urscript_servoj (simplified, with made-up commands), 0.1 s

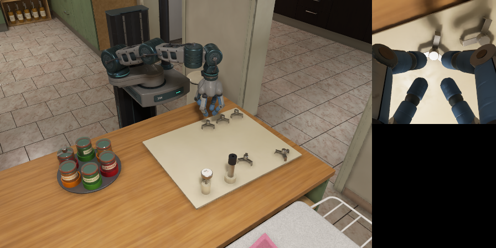R joints 101 -119 61 30 -49 90 42, 492 52 101, 0 0 -100, 90 43 0, 33, tips 0 -26 157, 26 0 158, 0 26 157, -25 0 157. Torso joints 579. Base. Camera 1382 -676 847, -67 46 -58, 56 83 0
servoj([1.7543, -2.0781, 1.0587, 0.5165, -0.8488, 1.5682, 0.7332])
rq_move(203)
set_thumb([0.000, -0.026, 0.157])
set_index([0.026, 0.000, 0.158])
set_middle([0.000, 0.026, 0.157])
set_ring([-0.025, 0.000, 0.157])
set_torso([0.579])
set_base([0.000, 0.000, 0.0000])

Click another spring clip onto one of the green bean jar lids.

servoj([1.7889, -2.1057, 1.1029, 0.4720, -0.8629, 1.5673, 0.7397])
set_index([0.025, 0.000, 0.157])
set_middle([0.000, 0.025, 0.157])
set_ring([-0.026, 0.000, 0.156])
set_base([0.000, 0.000, -0.0001])
